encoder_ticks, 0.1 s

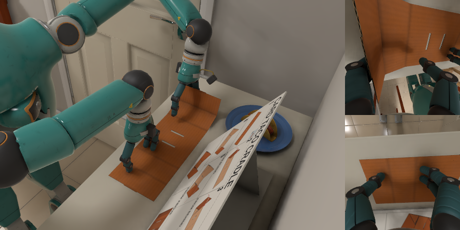R joints 120 14 -77 77 96 -88 -7, 421 157 17, 0 1 -100, -9 100 1, 75, tips 0 -47 145, 12 44 146, -12 45 146. L joints 55 112 -39 113 -58 69 -65, 403 376 31, 4 -30 -95, 8 -95 30, 73, tips 0 45 145, 12 -45 146, -12 -44 146. Torso joints 417. Base. Camera 797 -266 686, -41 61 -68, 81 59 5
3411,2210,1176,2927,3142,1048,1973,75,0,-47,145,12,44,146,-12,45,146,2674,3318,1609,3337,1388,2828,1306,73,0,45,145,12,-45,146,-12,-44,146,417,0,0,2048

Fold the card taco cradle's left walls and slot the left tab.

3407,2205,1170,2924,3139,1051,1973,78,0,-48,146,12,47,147,-12,47,146,2682,3317,1618,3336,1410,2834,1308,72,0,46,145,12,-44,147,-12,-44,147,416,0,0,2048
